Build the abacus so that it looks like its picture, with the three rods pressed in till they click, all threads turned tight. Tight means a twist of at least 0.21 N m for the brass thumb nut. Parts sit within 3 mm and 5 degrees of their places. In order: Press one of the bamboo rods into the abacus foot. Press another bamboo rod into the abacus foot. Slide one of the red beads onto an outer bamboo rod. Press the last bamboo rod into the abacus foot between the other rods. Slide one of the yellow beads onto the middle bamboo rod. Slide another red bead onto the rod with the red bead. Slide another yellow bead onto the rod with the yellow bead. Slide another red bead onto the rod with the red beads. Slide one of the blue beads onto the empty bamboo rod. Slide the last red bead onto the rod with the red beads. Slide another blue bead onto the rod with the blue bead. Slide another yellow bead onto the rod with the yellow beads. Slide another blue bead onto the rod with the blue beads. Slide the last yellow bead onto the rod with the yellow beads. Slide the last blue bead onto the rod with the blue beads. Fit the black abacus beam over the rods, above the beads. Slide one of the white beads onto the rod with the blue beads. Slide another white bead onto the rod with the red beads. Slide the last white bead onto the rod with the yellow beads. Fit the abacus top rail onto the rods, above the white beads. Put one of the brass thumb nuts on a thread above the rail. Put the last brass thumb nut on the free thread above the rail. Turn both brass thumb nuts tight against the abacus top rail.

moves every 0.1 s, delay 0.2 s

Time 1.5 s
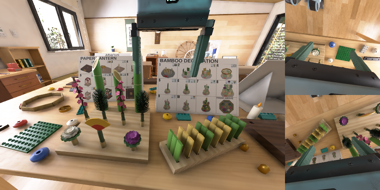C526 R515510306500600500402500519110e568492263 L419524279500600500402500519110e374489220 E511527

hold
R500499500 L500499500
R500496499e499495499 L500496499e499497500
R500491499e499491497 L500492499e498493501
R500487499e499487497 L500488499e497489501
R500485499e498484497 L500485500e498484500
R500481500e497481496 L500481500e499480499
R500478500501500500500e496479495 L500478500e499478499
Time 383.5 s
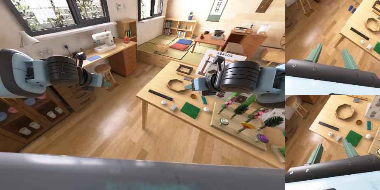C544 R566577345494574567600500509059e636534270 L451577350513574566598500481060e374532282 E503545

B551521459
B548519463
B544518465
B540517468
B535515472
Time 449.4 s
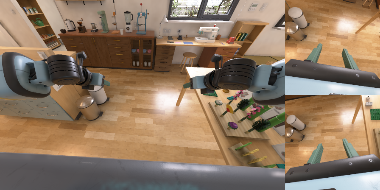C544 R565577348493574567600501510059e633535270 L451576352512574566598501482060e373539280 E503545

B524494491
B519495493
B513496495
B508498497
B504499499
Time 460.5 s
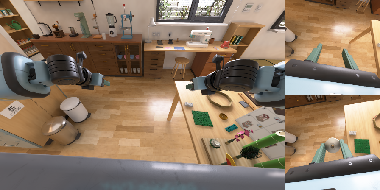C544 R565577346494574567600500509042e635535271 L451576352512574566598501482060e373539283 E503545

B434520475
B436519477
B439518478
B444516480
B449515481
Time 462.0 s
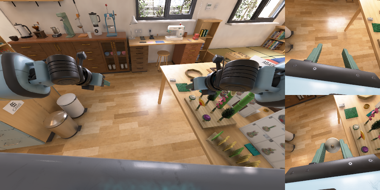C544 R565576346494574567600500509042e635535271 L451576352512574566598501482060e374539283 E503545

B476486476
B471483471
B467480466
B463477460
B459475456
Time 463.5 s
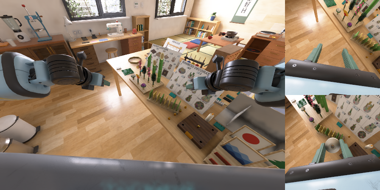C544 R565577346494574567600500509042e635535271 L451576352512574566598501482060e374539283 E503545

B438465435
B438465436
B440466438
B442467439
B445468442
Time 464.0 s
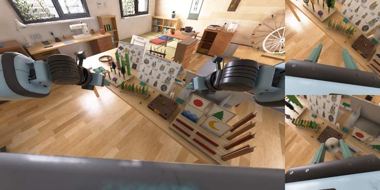C544 R565577346493574567600500509042e635535271 L451576352511574566598501482060e373539283 E503545

B448469444
B451471448
B454473451
B458475456
B462477460
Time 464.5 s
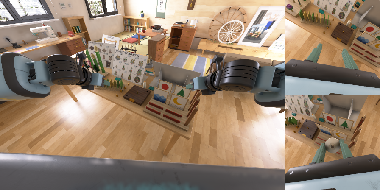C544 R565577346493574567600500509042e635535271 L451576352511574566598501482060e373539283 E503545

B467480465
B472482469
B477485475
B481488480
B487492486
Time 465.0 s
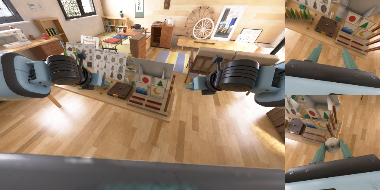C544 R565576346493574567600500509042e635535271 L451576352511574566598501482060e373539284 E503545

B492495491
hold
B502497496
B508493492
B512488486
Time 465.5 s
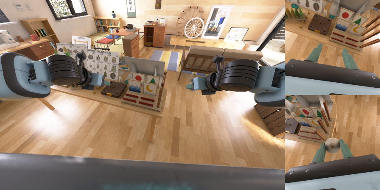C544 R565576346494574567600500509042e635535271 L451576352511574566598501482060e374539284 E503545

B516484480
B521480475
B525476470
B528472466
B531468463
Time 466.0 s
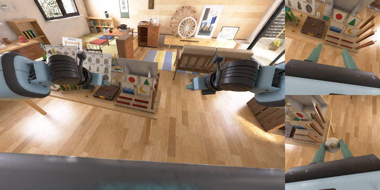C544 R565576346494574567600500509042e635535271 L451576352512574566598501482060e374539284 E503545

B534466459
B535464457
B537462454
B538461453
B539460452
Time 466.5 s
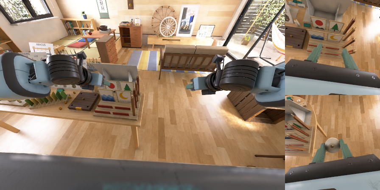C544 R565576346494574567600500509042e635535271 L451576352512574566598501482060e374539283 E503545

B539460452
B539461452
B538462454
B536464456
B534466458
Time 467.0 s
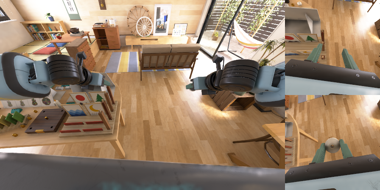C544 R565577346494574567600500509042e635535271 L451576352512574566598501482060e374539283 E503545

B531468461
B529471465
B525475470
B521479475
B517483479
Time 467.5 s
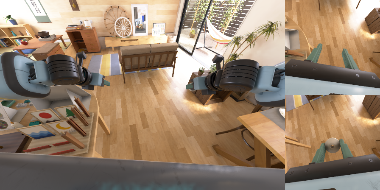C544 R565577346494574567600500509042e635535271 L451576352511574566598501482060e374539283 E503545

B513488484
B508493490
B504497496
B503499501
B505499504
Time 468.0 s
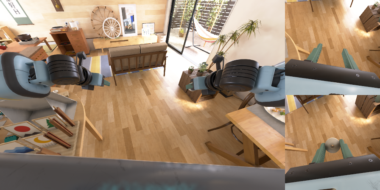C544 R565577346493574566600500509042e634535271 L451576352511574566598501482060e373539283 E503545

B509498506
B513496509
B518495512
B522494515
B526493518
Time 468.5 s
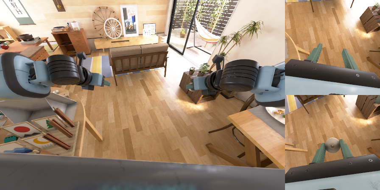C544 R565576346494574567600500509042e635535273 L451576352512574566598501482060e374539284 E503545

B529493520
B533492522
B537491525
B540490528
B543490530
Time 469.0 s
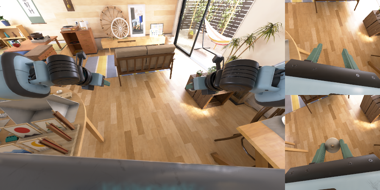C544 R565576346494574567600500509042e635535271 L451576352512574566598501482060e374539284 E503545

B547489533
B550488535
B553488536
B555488538
B558487540
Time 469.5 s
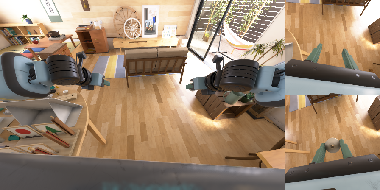C544 R565576346494574567600500509042e635535271 L451576352512574566598501482060e374539284 E503545

B561486542
B563485543
B564485545
B567485546
B569485547
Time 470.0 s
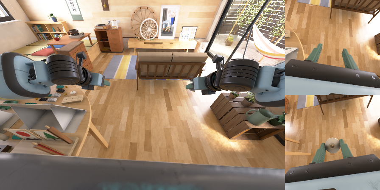C544 R565576346494574567600500509042e635535277 L451576352512574566598501482060e374539285 E503545

B571485548
B571485549
B572484550
B574484551
B574484551
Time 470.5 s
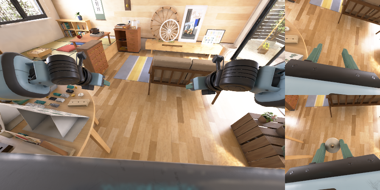C544 R565577346494575566600500509042e635535271 L451576352512574566598501482060e373539283 E503545

B574484551
B575483552
B574484551
B574484551
B573484551
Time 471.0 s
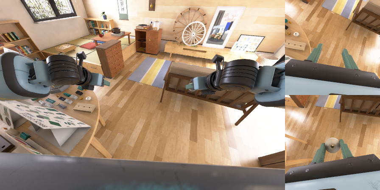C544 R565577346494574566600500509042e635535271 L451576352512574566598501482060e374539283 E503545

B573484551
B573484550
B571484548
B569484548
B568485547
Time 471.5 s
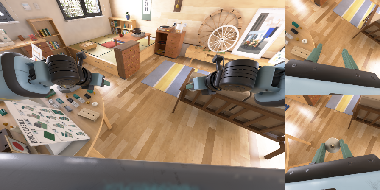C544 R565577346494574566600500509042e635535271 L451576352512574566598501482060e373539283 E503545

B566485546
B564486544
B562486543
B559486541
B557487539
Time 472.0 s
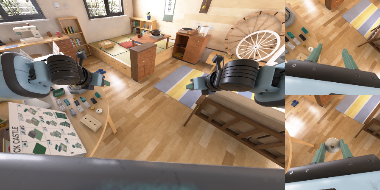C544 R565577346494574566600500509042e635535271 L451576352512574566598501482060e373539283 E503545

B555488537
B551488535
B548488534
B545489531
R500499499501500500500 B542490529
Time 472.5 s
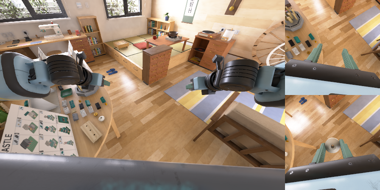C544 R565577346494574566600500509042e635535275 L451576352512574566598501482060e374539284 E503545

B538491526
B534492524
B530493521
B527493519
B523494516
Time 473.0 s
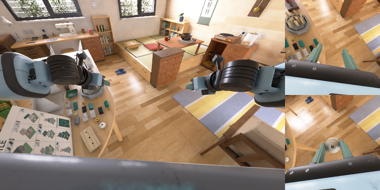C544 R565577346494574567600500509042e635535270 L451576352512574566598501482060e374539283 E503545

B519495513
B515496510
B511497508
B507498505
hold
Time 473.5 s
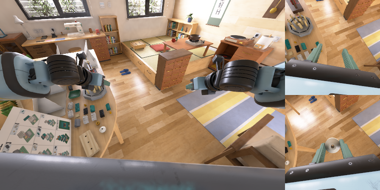C544 R565577346494574567600500509042e635535271 L451576352512574566598501482060e374539283 E503545

hold
hold
hold
hold
hold
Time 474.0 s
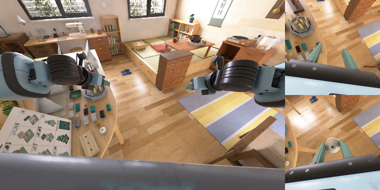C544 R565576346494574567600500509042e635535271 L451576352512574566598501482060e374539283 E503545

L495522492499490500500
L489544484497480499500
L488554480496476498500
L488552480497476499500
L488553479497476499500
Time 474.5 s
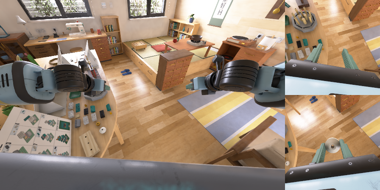C544 R565577346494574567600500509042e635535271 L448585349503575566600500496060e375543285 E503545

L488552479497476499500
L488552479496476499500e513525509
L488553478496476499500e513525507
L488552479497476499500
L488553478497476499500
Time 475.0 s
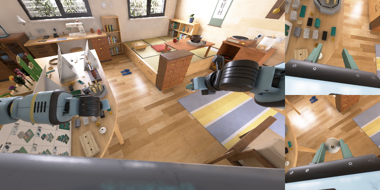C544 R565576346494574567600500509042e635535271 L442614338477580556592498540060e380557289 E503545

L489553478496476499500
L490548479496478499500
L494529486498486499500
L498510495
hold
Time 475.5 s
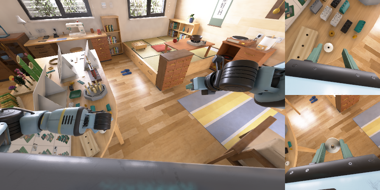C544 R565577346494574567600500509042e635535271 L436642326459584536566500575060e387573290 E503545

hold
L494520505
L489540510
L490545508500501500500
L494537505e507512500
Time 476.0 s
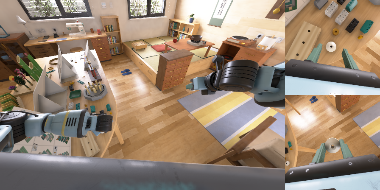C544 R565577346494574567600500509042e635535271 L435647326457584534562500578060e387575289 E503545

L497522502
hold
hold
L500500500500500500460
L500500500500500500460
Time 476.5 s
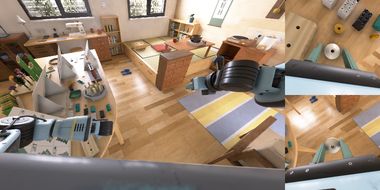C544 R565576346494574567600500509042e635535271 L432663328457584534563500578060e390580288 E503545

L500500500500500500460
L500500500500500500490
L500500500500500500490
L500500500500500500490
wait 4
L501478500
L502457502500501500500
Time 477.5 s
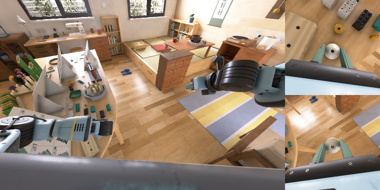C544 R565576346494574567600500509042e635535271 L432662328458584534563500578042e390580288 E503545

L505448507501507500500
L509450512502515501500
L512450516502519501500
L512451517502520501500
L513450517503521501500e491471501
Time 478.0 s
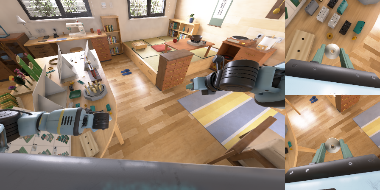C544 R565576346494574567600500509042e635535271 L435640332463583542574499568042e385571289 E503545

L513451516503520501500e491471500
L514450516503520501500e491473498
L514451516503521501500e491475496
L514451516503521501500e491475494
L514451516503521500500e492476493
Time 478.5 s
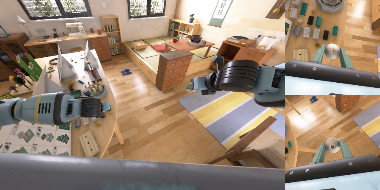C544 R565576346494574567600500509042e635535271 L442613341480580557594498535042e379556289 E503545

L514450516503520500500
L514451515503521501500
L514450515503521501500
L513454514503519501500
L507472509502512500500
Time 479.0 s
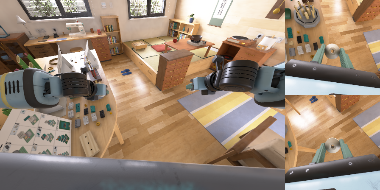C544 R565577346494574567600500509042e635535271 L449586349503576565600499496042e375544285 E503545

L502490503
hold
L500500500
hold
B504498500
B510495501
